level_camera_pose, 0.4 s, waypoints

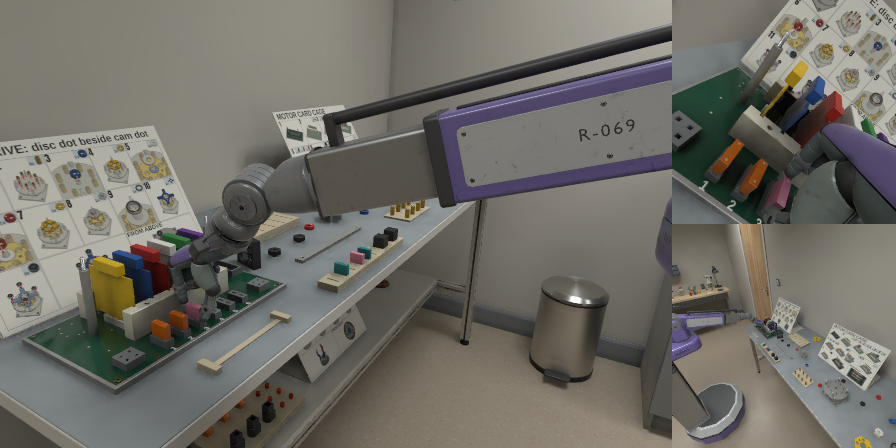R -210 357 645, -2 100 2, -85 -3 52, 7, tips 15 28 121, 15 67 123, 7 33 70, -8 29 64, -17 31 56. Base. Camera 394, 1 32 95, 100 -2 0
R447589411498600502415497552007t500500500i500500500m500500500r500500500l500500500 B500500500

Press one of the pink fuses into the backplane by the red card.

R447588411498600502415497552010t501497500i500504500r499500500l501500500
